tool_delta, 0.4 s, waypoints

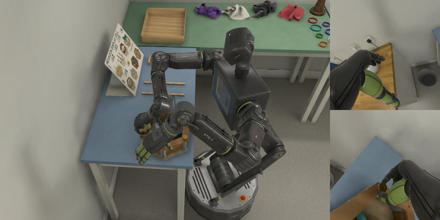R -151 1232 947, 0 100 0, -100 0 9, 11, tips 15 27 124, 15 62 125, 7 45 63, -10 42 56, -22 41 51. L -64 920 618, 1 100 0, 97 -1 26, 96, tips 15 12 123, 21 -106 124, 4 -106 125, -13 -107 122, -28 -104 102. Base. Camera 2207, -2 75 67, 100 3 0

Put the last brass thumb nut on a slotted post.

R500500507500500500489t501517495i502485495m500500500r500500500l500500500 L500500500 B500500500
